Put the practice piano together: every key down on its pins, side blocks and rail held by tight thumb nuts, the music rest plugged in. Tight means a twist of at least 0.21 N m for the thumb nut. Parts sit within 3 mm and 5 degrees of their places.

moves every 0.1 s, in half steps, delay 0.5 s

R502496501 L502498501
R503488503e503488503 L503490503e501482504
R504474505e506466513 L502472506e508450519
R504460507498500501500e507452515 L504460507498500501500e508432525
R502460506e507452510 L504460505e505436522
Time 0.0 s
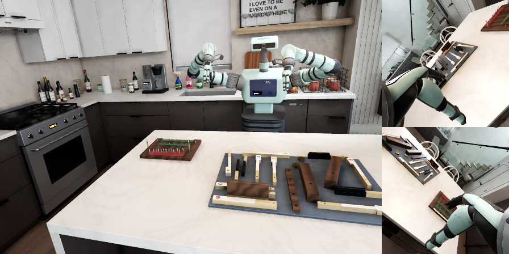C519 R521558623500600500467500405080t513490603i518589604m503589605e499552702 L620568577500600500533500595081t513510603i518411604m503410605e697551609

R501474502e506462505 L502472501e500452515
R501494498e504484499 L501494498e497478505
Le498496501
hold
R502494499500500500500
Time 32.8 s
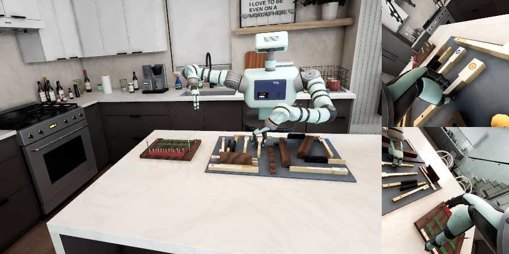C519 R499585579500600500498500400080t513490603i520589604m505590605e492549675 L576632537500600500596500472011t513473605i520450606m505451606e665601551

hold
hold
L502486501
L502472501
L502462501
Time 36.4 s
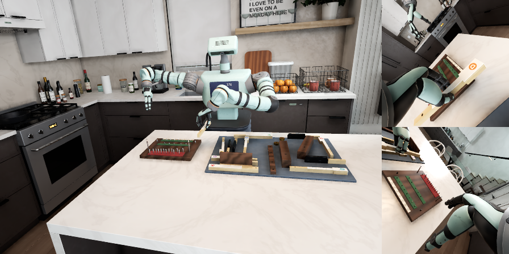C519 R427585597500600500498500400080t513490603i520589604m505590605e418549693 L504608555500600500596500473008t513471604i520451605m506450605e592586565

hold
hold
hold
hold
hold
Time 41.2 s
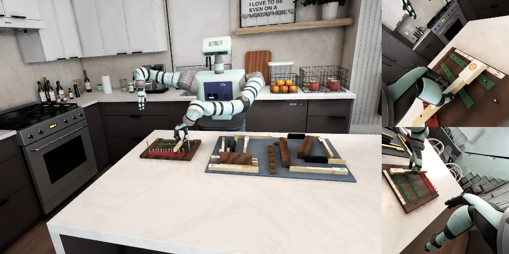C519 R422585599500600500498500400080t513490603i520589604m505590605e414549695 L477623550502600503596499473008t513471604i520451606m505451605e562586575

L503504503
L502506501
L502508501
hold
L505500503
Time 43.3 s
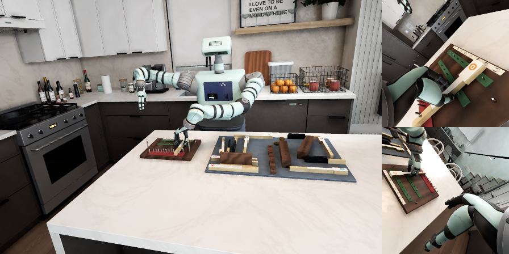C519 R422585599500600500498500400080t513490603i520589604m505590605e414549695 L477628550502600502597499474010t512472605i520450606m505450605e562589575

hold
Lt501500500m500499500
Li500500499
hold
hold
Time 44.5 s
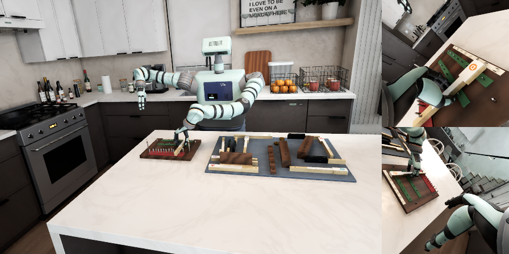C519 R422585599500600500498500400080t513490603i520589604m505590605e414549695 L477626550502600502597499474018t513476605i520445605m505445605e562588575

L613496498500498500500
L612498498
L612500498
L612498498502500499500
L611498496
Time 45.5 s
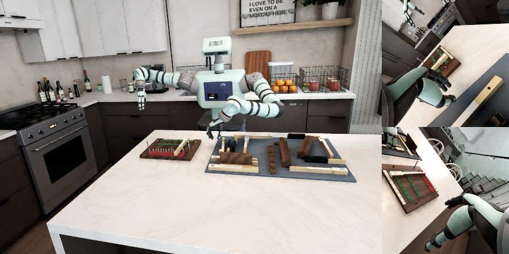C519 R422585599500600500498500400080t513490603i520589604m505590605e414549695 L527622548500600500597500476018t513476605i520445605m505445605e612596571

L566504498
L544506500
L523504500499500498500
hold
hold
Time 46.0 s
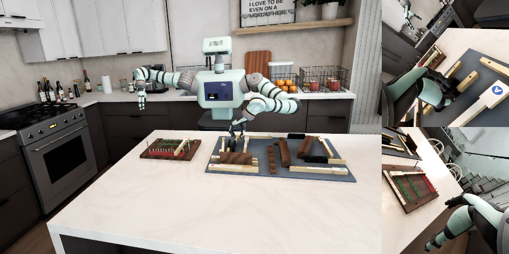C519 R422585599500600500498500400080t513490603i520589604m505590605e414549695 L555622547499600500597501477018t513476605i520445605m505445605e635594580

hold
hold
hold
hold
L501498502
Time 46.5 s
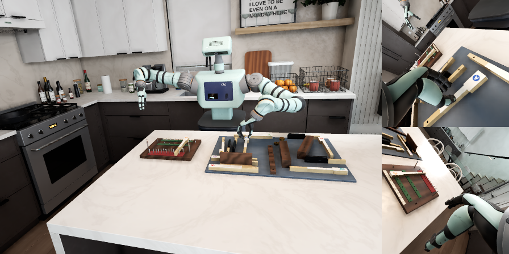C519 R422585599500600500498500400080t513490603i520589604m505590605e414549695 L560623547500600500597500477018t513476605i520445605m505445605e639594582

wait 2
L501508496500502500500
L499520490500504500500
L499526490500504500500
L500528494
L501524498
L502520501
L501510502
L501502502
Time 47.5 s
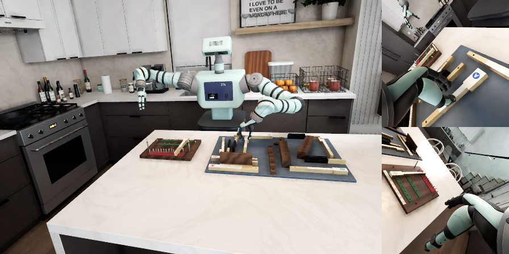C519 R422585599500600500498500400080t513490603i520589604m505590605e414549695 L560626545500600500597500475018t513476605i520445605m505445605e637596582

hold
hold
Lt500497500i500501500m500503500
Lt500495500i500504500m500505500
Lt500495500
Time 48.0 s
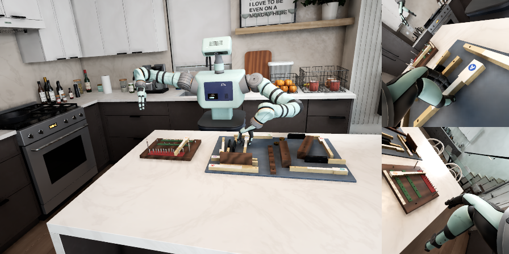C519 R422585599500600500498500400080t513490603i520589604m505590605e414549695 L560632544500600500597500475018t513476605i520445605m505445605e636599582

Lt500495500i500504500m500505500
Lt500500499i500504500m500501500
hold
Lt500495499i499500500m500502499
Lt501490498i499501499m500504498
Lt501486497i499503499m500506498
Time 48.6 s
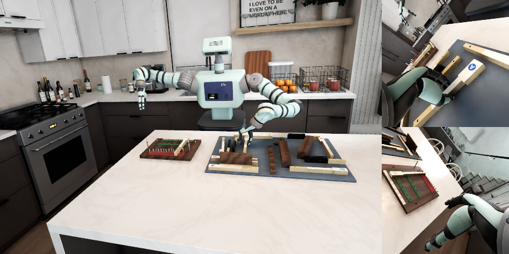C519 R422585599500600500498500400080t513490603i520589604m505590605e414549695 L560632544500600500597500475010t513472605i520449605m505449606e636599582

Li499504498
Lm499506497
Li499505498m499507497
hold
hold
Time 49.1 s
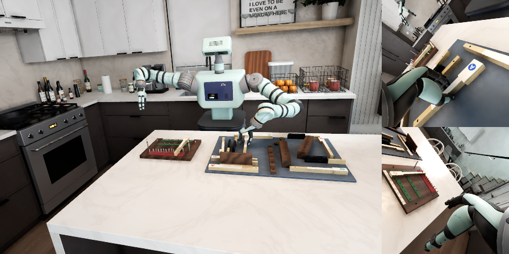C519 R422585599500600500498500400080t513490603i520589604m505590605e414549695 L560632544500600500597500475008t513471605i520449605m506450605e636599582

L502486501
L502474501
L501462502
L501454502
L502446501
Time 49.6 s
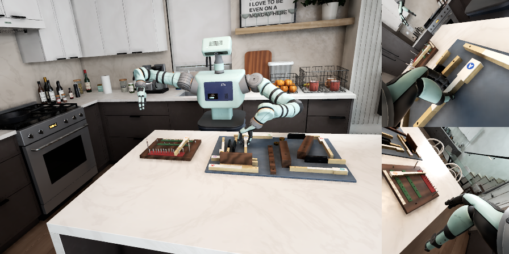C519 R422585599500600500498500400080t513490603i520589604m505590605e414549695 L560632544500600500597500475008t513470605i519449605m505450605e636599582

L501438502
L501438502
L501444502
L502454501
L502464501
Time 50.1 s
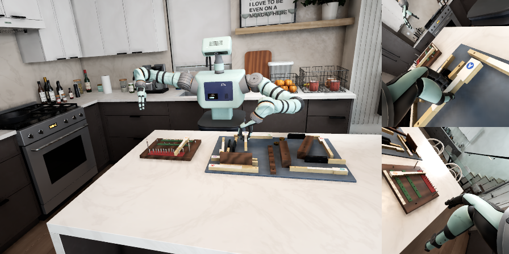C519 R422585599500600500498500400080t513490603i520589604m505590605e414549695 L560622544500600500597500475008t513470605i519449605m505450605e637593580

L501478502
hold
Lt500489496
hold
hold
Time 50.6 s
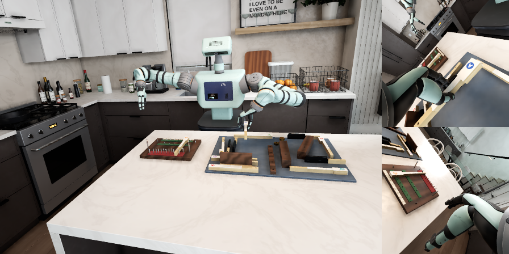C519 R422585599500600500498500400080t513490603i520589604m505590605e414549695 L560608544500600500597500475008t513470605i519449605m505450605e637584578

B500496500
B499483499
B498468499
B497457498
L484492509 B497453498
B497458498
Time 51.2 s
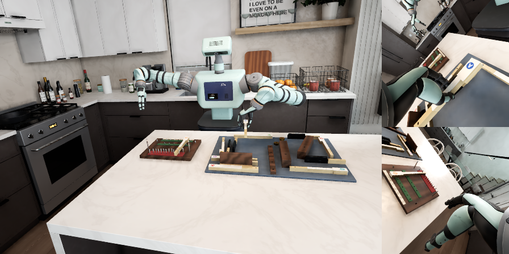C519 R422585599500600500498500400080t513490603i520589604m505590605e413549695 L560608544500600500597500475008t513470605i519449605m505450605e637584578

B498471499
B499487500
L525504493501500504500t499490496i500504499
hold
hold
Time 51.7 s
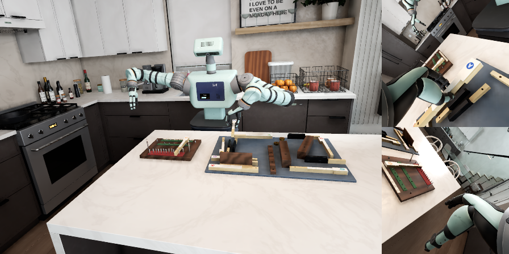C519 R401585606500600500498500400080t513490603i520589604m505590605e393549703 L539607551501600500597499474008t513470605i519449605m505450605e616584584

L488492508
hold
hold
hold
hold
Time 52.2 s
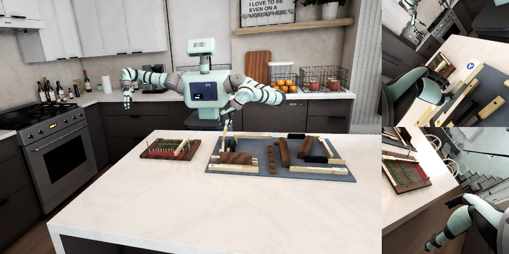C519 R400584607499600500498500400080t513490603i520589604m505590605e390549704 L538608552499600500597501474008t512470604i520450605m505450605e613584586

hold
L488492503
L468486505
L449488504
L435494506500502500500
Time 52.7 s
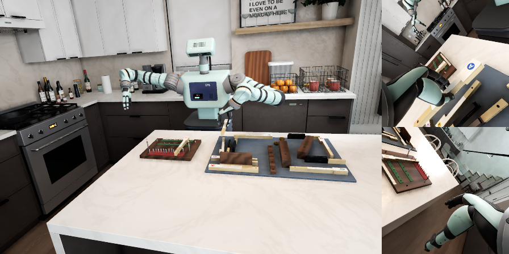C519 R398585608500600500497500400080t513490603i520589604m505590605e390549704 L535608553500600500597500474008t512470604i520450605m505450605e613584586

L421496506
L410496507498502501500
L404496506
L400496508498502501500
L398496508498502501500
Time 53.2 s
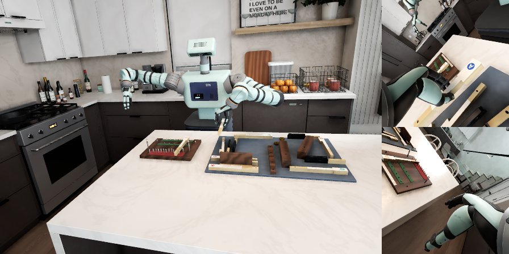C519 R398585608500600500497500400080t513490603i520589604m505590605e390549704 L527606553500600500597500474008t512470604i520450605m505450605e605584581

L400496508496502501500
L400496508496502501500
L400498508
L402502507498502501500
L404508506
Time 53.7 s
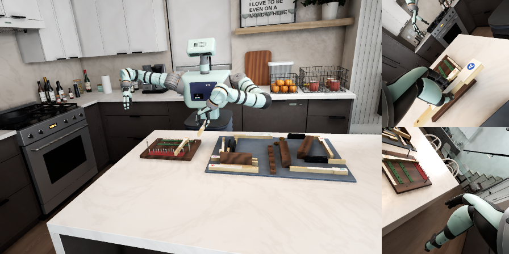C519 R398585608500600500497500400080t513490603i520589604m505590605e390549704 L501606554501600500596499472008t512470604i520450605m505450605e583583574

L409518507
L417528507497502503500
L437536505
L457538504
L478534502
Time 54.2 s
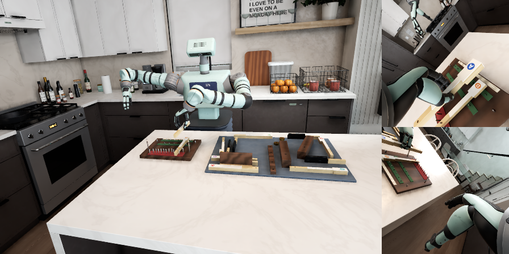C519 R398585608500600500497500400080t513490603i520589604m505590605e390549704 L473607556502600499595498469008t512470604i520450605m505450605e556580575

L492528500t501490498
L500514500
L502502501
hold
hold
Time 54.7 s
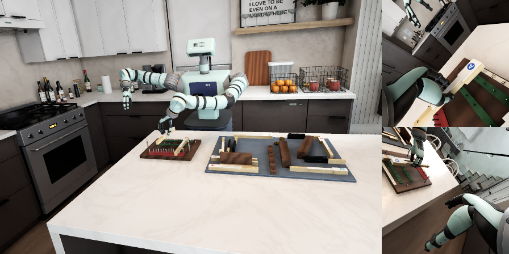C519 R398585608500600500497500400080t513490603i520589604m505590605e390549704 L455616557501600499595498468008t512470604i520450605m505450605e540582581

hold
hold
hold
L505496503
hold
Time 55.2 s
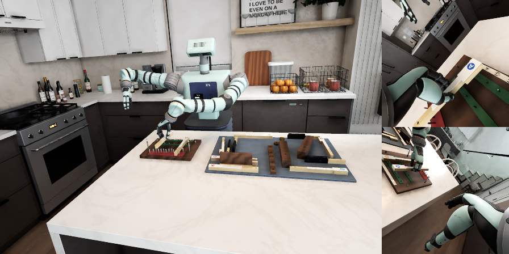C519 R398585608500600500498500400080t513490603i520589604m505590605e390549704 L454620557501600498595499468008t513471605i520450605m505450605e539583581

hold
L504496501
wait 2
L504502501501498502500
L504508501503496503500
hold
L503498503501500502500
hold
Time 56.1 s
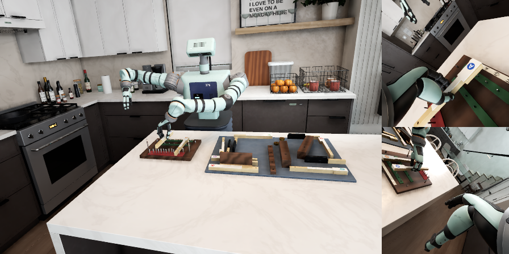C519 R398585608500600500498500400080t513490603i520589604m505590605e390549704 L454620557501600498595499468008t513471605i520450605m505450605e540583581

hold
hold
hold
L501498504
hold
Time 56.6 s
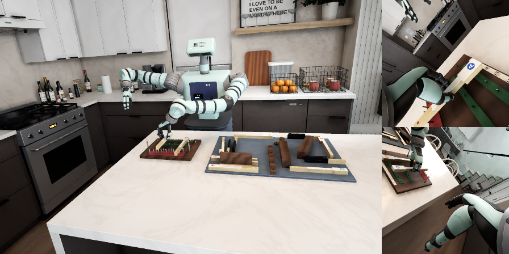C519 R398585608500600500498500400080t513490603i520589604m505590605e390549704 L454621557499600499595501470008t513471605i520450605m505450605e541585581

hold
L502500501
L502504501
L503504503
L505504503
hold
L502498501
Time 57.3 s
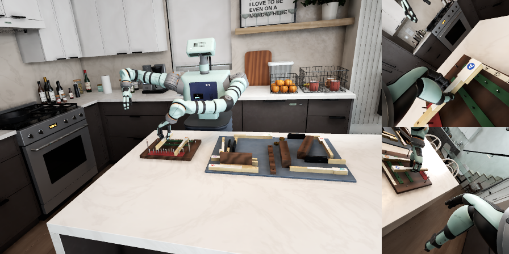C519 R398585608500600500498500400080t513490603i520589604m505590605e390549704 L454622557499600499595501470008t513471605i520450605m505450605e540585581

Lt500489496
hold
hold
L503486503
L503478503
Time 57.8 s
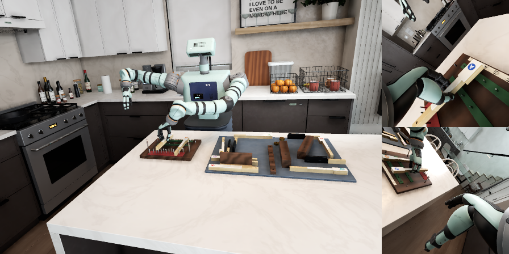C519 R398585608500600500498500400080t513490603i520589604m505590605e390549704 L454623557499600499595501470008t513471605i520450605m505450605e540586581

L504484501
L504492501
hold
hold
L503498503501500504500
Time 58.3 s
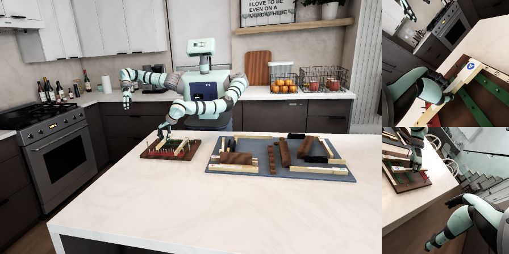C519 R398585608500600500498500400080t513490603i520589604m505590605e390549704 L454621557499600499595501470008t513470605i520450605m505450605e540585581

L505500503
L504500501501500504500
hold
hold
hold
hold
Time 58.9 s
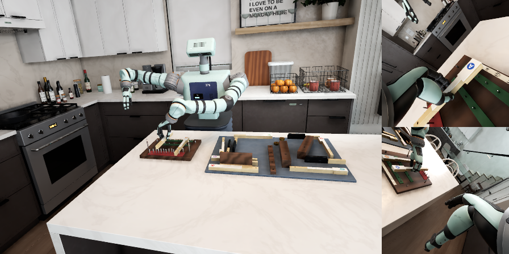C519 R398585608500600500498500400080t513490603i520589604m505590605e390549704 L454621557498600500595502470008t513470605i520450605m505450605e541586581

L503496503498502499500
hold
L503500503
L502504501
L502506501
L502504501
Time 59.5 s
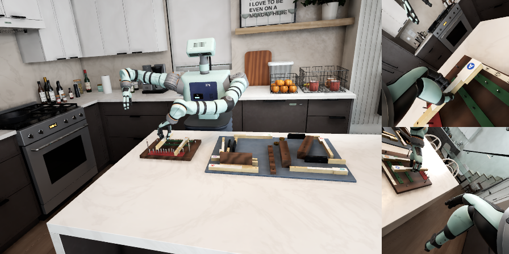C519 R398585608500600500498500400080t513490603i520589604m505590605e390549704 L454621557497600500595503469008t513470605i520450605m505450605e541586581

L503500503
L503498503500500500500
hold
hold
hold
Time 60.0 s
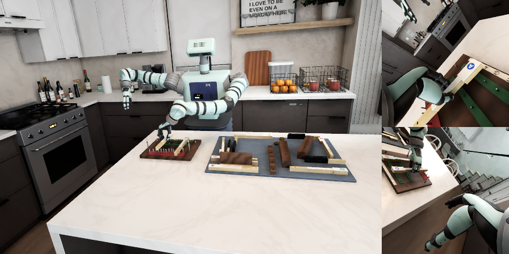C519 R398585608500600500498500400080t513490603i520589604m505590605e390549704 L454623557497600499595503469008t513470605i520450605m505450605e541587581

L502486501
L502478501
L503484503
L505492503
Lt499490497
hold
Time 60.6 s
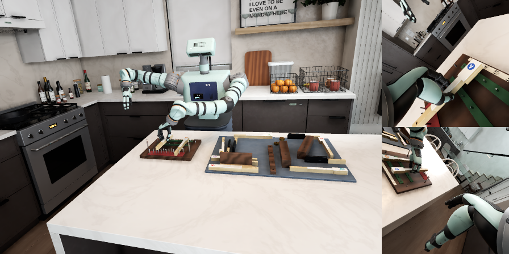C519 R398585608500600500498500400080t513490603i520589604m505590605e390549704 L454622557497600500595502469008t513470605i520450605m505450605e541586581

hold
L504500501502500499500
L506502498
L504500499501498502500
hold
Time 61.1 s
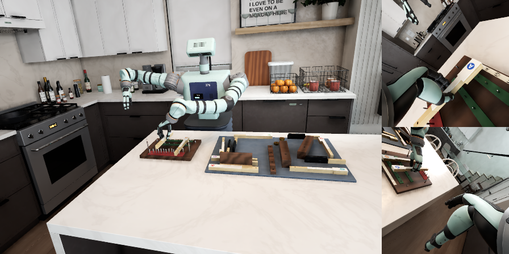C519 R398585608500600500498500400080t513490603i520589604m505590605e390549704 L454620557497600500595503469008t512471605i520450605m505450605e541585581

L503496503500500500500
hold
hold
hold
L503496503500498500500
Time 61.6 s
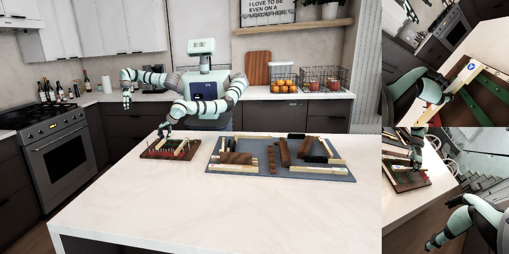C519 R398585608500600500498500400080t513490603i520589604m505590605e390549704 L455621557497600501595503470008t512471605i520450605m505450605e541586581

hold
L503500503500498500500
L503502503
L502504501
L502504501
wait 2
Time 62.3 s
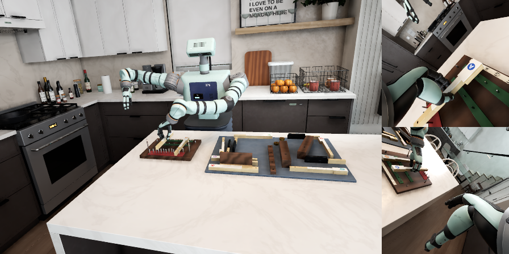C519 R398585608500600500498500400080t513490603i520589604m505590605e390549704 L454621557497600501596503471008t512471605i520450605m505450605e541586581

hold
hold
hold
L504504501498500501500
L504510501
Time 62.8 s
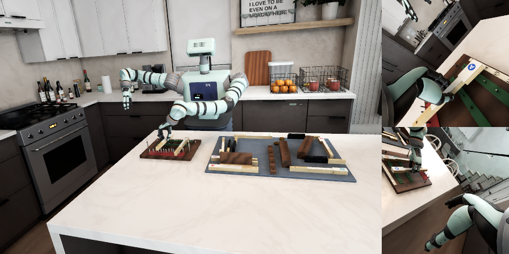C519 R398585608500600500498500400080t513490603i520589604m505590605e390549704 L454623557497600501596503471008t512471605i520450605m505450605e541587581

L502508501
L502504501
L503506503
L503508503
L502504501
Lt501490497
hold
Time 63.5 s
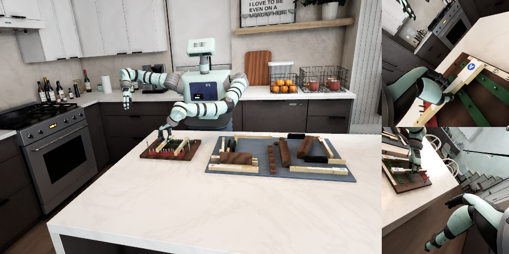C519 R398585608500600500498500400080t513490603i520589604m505590605e390549704 L454625557497600500596503471008t512471605i520450605m505450605e541588581

hold
hold
L505502503
L505504503
L502502501
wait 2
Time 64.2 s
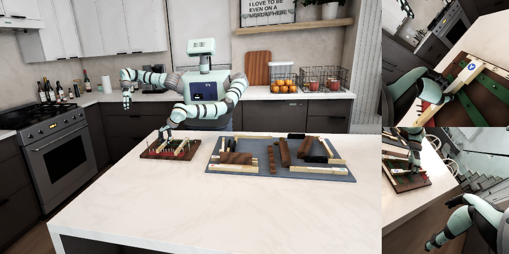C519 R398585608500600500498500400080t513490603i520589604m505590605e390549704 L454627557497600500596503471008t513471605i520450605m505450605e541589582

hold
Lt500495498i500502499m500504498
Lt500499500i500501500m500501500
Lt500501500i500499500m500499500
L505496503t500502500i500498500m500498500
Lt500502500i500497500m500497500
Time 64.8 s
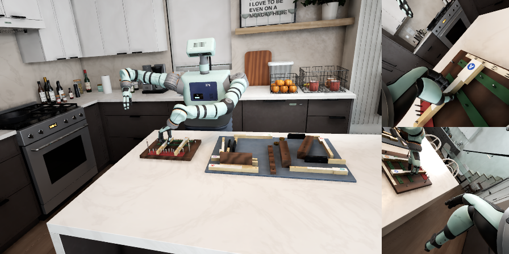C519 R398585608500600500498500400080t513490603i520589604m505590605e390549704 L454628557497600500596503471010t513472605i520449605m506450606e541589582

Lt500503500i500497500m500497500
Lt500503500i500497500m500497500
Lt500503500i500499500
hold
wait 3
L502476501
